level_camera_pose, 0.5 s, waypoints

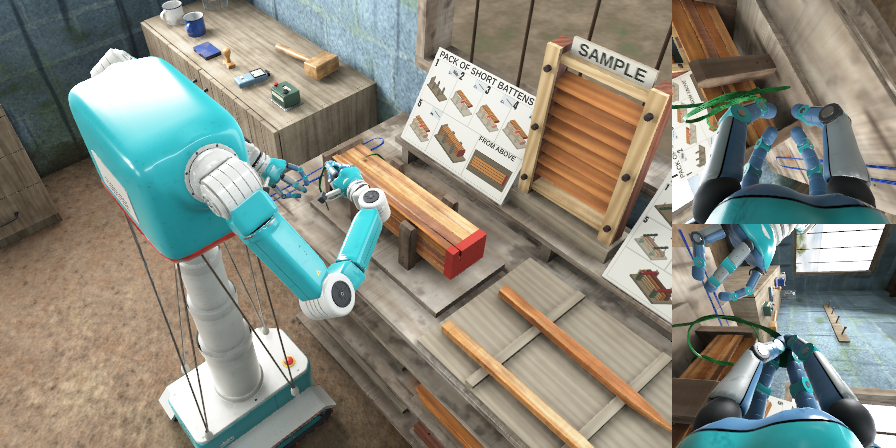R -75 1047 1251, -51 9 86, 59 -68 43, 0, tips 0 -4 125, 7 0 127, 0 5 127, -7 0 125. L -170 1172 1307, 76 64 -10, -54 55 -63, 26, tips 0 20 123, 20 0 123, 0 -20 123, -20 0 123. Base. Camera 2093, -4 71 70, 100 6 0
R481762563449509586559432543000t500500500i500500500m500500500r500500500 L457793577576564490446555437026t500500500i500500500m500500500r500500500 B500500500

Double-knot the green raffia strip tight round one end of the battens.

Rt500518489i473500482m500472483r524500483 L468805572572569503454552428030t500502500i501500500m500498500r498500500
